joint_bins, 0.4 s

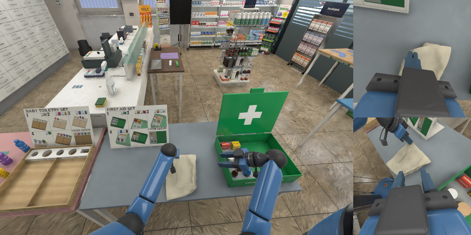R joints 34 5 115 59 -111 -68, 465 -259 1016, 39 71 -59, 88 -48 0, 45. L joints -27 19 83 -9 -76 22, 595 -15 877, 44 -6 -89, -10 -100 2, 2. Torso joints 717. Base. Camera 112 -7 1649, 73 -6 -68, -8 -100 0

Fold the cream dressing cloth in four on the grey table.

130 137 120 145 126 131 122 124 105 193 115 140 118 5 128 128 128 128
